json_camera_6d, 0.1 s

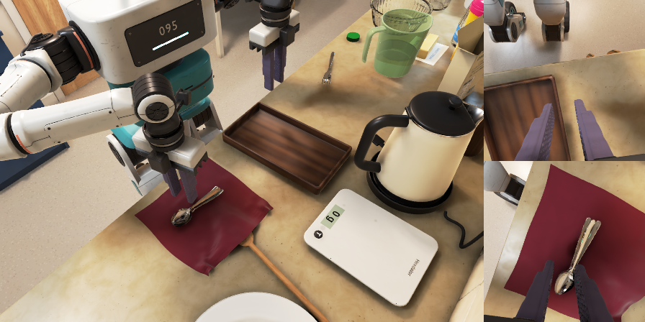R -123 67 746, 5 64 77, 89 32 -32, 30. L 83 -207 903, 5 63 77, 66 -60 45, 30. Base. Camera 672, -5 -64 -77
{"right": {"position": [-0.123, 0.067, 0.746], "rotation": [0.449, -0.701, 0.554, 0.892, 0.315, -0.324], "gripper": 0.030}, "left": {"position": [0.083, -0.207, 0.903], "rotation": [-0.751, -0.483, 0.450, 0.658, -0.604, 0.449], "gripper": 0.030}, "base": [0.000, 0.000, 0.000]}

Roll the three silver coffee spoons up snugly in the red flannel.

{"right": {"position": [-0.142, 0.067, 0.744], "rotation": [0.220, -0.757, 0.615, 0.974, 0.137, -0.180], "gripper": 0.030}, "left": {"position": [0.048, -0.175, 0.889], "rotation": [-0.751, -0.483, 0.450, 0.658, -0.598, 0.457], "gripper": 0.030}, "base": [0.000, 0.000, 0.000]}
